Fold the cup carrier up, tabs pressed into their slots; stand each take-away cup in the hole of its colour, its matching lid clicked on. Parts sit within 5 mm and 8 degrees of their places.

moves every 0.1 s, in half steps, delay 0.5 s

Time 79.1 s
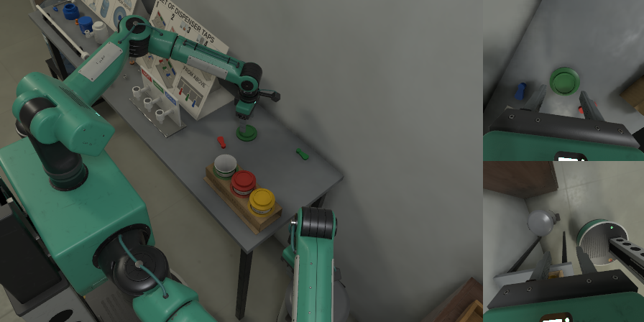C552 R544750362499600500421500439051e528714272 L514786512500600501462501407068e425705526

L498522500
hold
hold
L496498500500500500491
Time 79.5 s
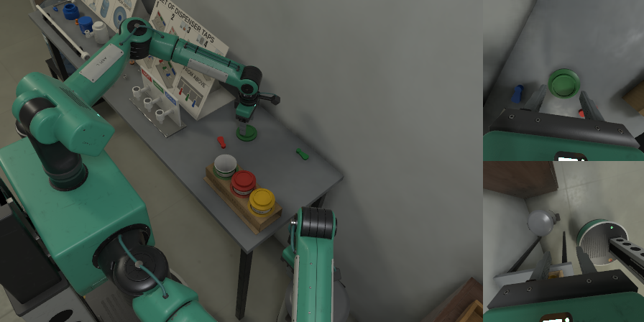C552 R543750361499600500421500439051e528714272 L514790511500600500462500407067e426707526

hold
hold
L498498500
hold
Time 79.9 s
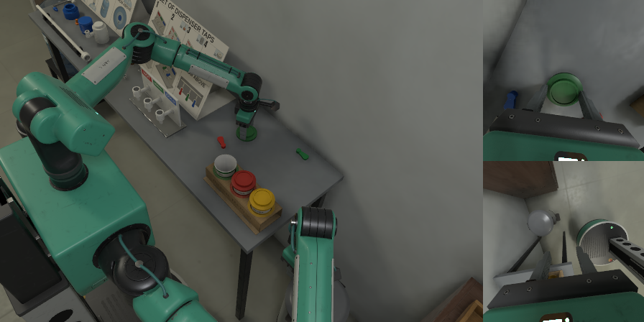C552 R544750362499600500421500439051e528714272 L514796512500600501463500407064e427710525

hold
L498474498e502484498
L495450494e496474500
L488432473e494464501
L479432446e488462501
L476436426e490460499
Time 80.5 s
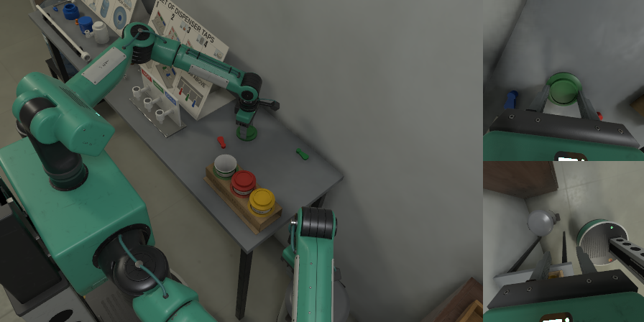C552 R544750362499600500421500439051e528714272 L514796512500600501463500407056e427710525

L471444416e499462494
L470448412e501462492
L470450410
L470456410
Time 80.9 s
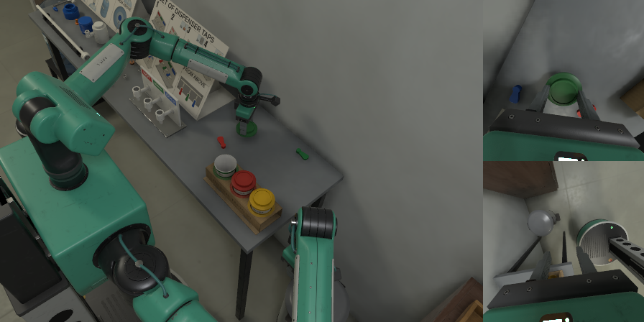C552 R544750362499600500421500439051e528714271 L513787509500600501462500407056e425705526

L468462406
L468472406e519474482
L470480410e522476480
L476490428e521486484
